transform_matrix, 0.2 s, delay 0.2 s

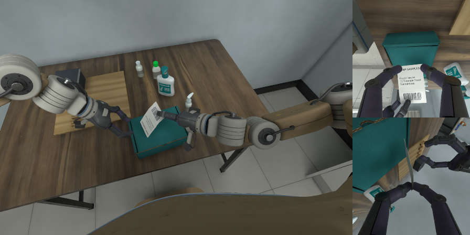R 391 -45 177, 64 66 -40, -13 60 79, 0, tips 0 -5 145, 0 7 147. L 399 77 141, 4 -47 -88, 100 9 0, 36, tips 0 27 146, 0 -26 146. Base. Head -14 57. Camera 87 -18 632, 52 -13 -84, -25 -97 0
right matrix: -0.757 -0.130 0.641 0.391 0.453 0.603 0.657 -0.045 -0.472 0.787 -0.398 0.177; gripper: 0.000; thumb: 0.000 -0.005 0.145; index: 0.000 0.007 0.147
left matrix: -0.082 0.996 0.043 0.399 0.880 0.092 -0.467 0.077 -0.469 0.000 -0.883 0.141; gripper: 0.036; thumb: 0.000 0.027 0.146; index: 0.000 -0.026 0.146
base: 0.000 0.000 0.000
head: -0.248 0.999

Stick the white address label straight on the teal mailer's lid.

right matrix: -0.715 -0.054 0.697 0.391 0.525 0.617 0.586 -0.042 -0.462 0.785 -0.413 0.153; thumb: 0.000 -0.001 0.143; index: 0.000 -0.003 0.142
left matrix: -0.082 0.996 0.044 0.399 0.880 0.093 -0.467 0.069 -0.469 0.000 -0.883 0.137; gripper: 0.037; index: 0.000 -0.027 0.147
